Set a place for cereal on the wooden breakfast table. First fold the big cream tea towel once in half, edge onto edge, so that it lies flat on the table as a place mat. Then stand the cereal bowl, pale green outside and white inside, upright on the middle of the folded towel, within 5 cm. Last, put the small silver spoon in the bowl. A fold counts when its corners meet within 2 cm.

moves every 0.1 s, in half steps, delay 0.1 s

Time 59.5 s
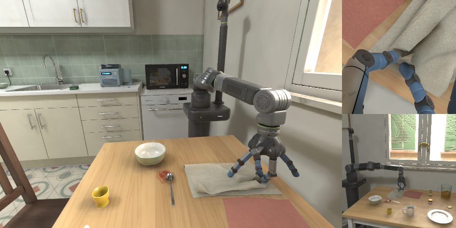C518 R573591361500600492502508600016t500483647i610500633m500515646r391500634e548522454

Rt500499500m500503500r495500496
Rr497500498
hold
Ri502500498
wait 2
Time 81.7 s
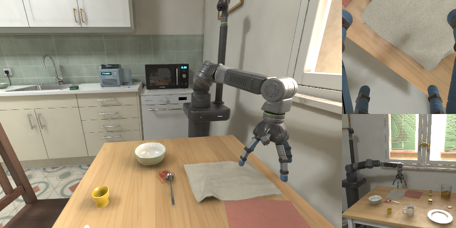C518 R580584372500600499490500600150t500415647i587500646m500586647r414500647e544514456

R489498492496502499500
R469496481490504500500
R439494462482508501500
R410492443476510500500
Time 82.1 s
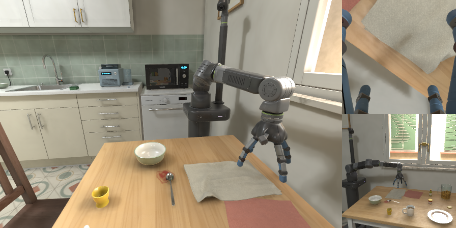C518 R576583369500600495492505600150t500414647i586500646m500586647r414500647e541513456

R388488430469514501500
R375486421464514500500
R371486419461516502500
R369486418461516502500
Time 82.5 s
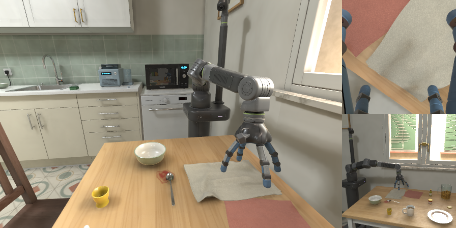C518 R558582357498598478499522598150t500414647i586500646m500586647r414500647e534512458

R369486417461516502500
R369486417461514502500
R371488419461514502500
R377488422464514500500
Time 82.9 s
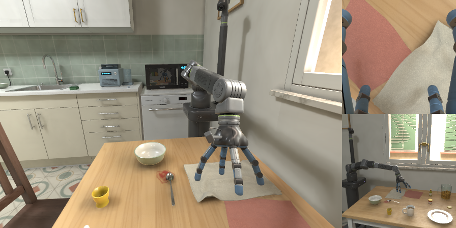C518 R533579341494589455508546589150t500414647i586500646m500586647r414500647e525515460

R389490432467514501500
R416492444473510502500
R445494463482506501500
R471496481
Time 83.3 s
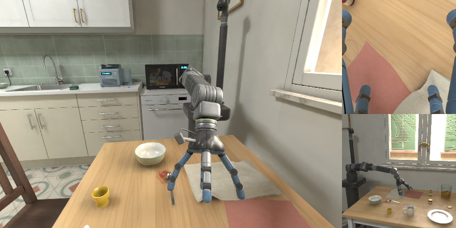C518 R518577331490581442513558580150t500414647i586500646m500586647r414500647e524520459

hold
hold
hold
hold
R502514498498500502500
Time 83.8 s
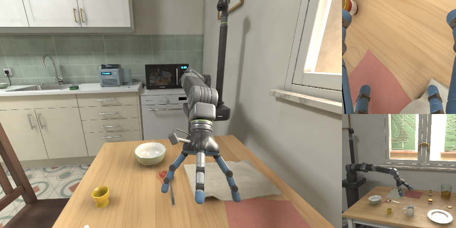C518 R515577329490579440514561578150t500414647i586500646m500586647r414500647e524522458

R505526497
R505536495
R503536494
R503530494
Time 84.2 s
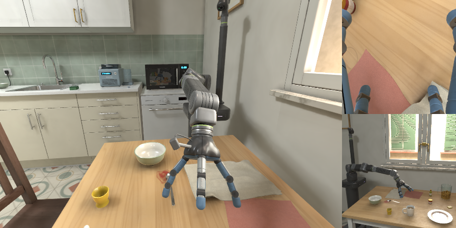C518 R516582329489579439513562578150t500414647i586500646m500586647r414500647e524524458

R500524498
hold
R494506501
R491504503
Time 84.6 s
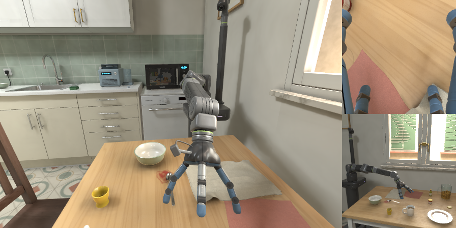C518 R516584328489579439513562578150t500414647i586500646m500586647r414500647e525526458

R487502504
R487502504
R489500502
R494494501m501502499
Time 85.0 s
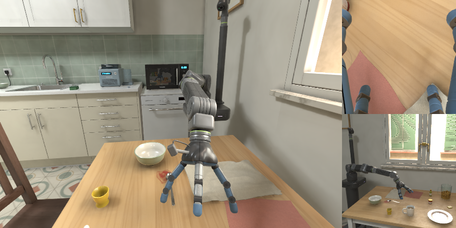C518 R514584329489579440514561578150t500414647i586500646m499585647r414500647e523525458

R496484501
R496464501m501502499
R497448504m501500500
R497456504m500499500
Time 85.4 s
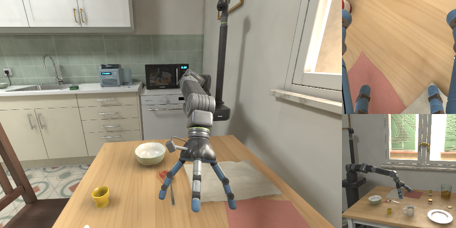C518 R513580329489579439513562578150t500414647i586500646m500587646r414500647e523523459

hold
hold
hold
R492492515504504499500
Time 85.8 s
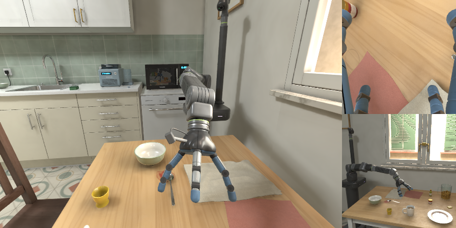C518 R513576330489579439513562578150t500414647i586500646m500585646r414500647e522521459

R480484535511506496500
R462470563519510493500
R450462583526514490500
R441460602532516489500
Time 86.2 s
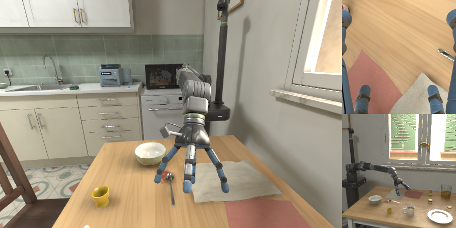C518 R508573339489584447520554582150t500414647i586500646m500585646r414500647e516515463

R435466615536518488500
R430480623539518486500
R428492624539518486500
R428504624539518486500
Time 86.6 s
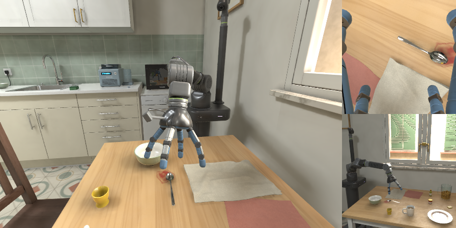C518 R498569357491593464531537588150t500414647i586500646m500585646r414500647e510508469

R430508625536518488500
R432514621534518489500
R435514615530516489500
R439518606526512490500
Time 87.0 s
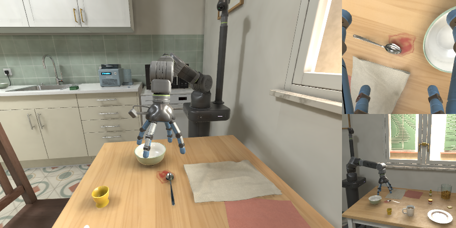C518 R485571381496599487543514589150t500414647i586500646m500586646r414500647e499503480

R444516596524510492500
R455514580517508495500
R466512559513506496500
R480508537
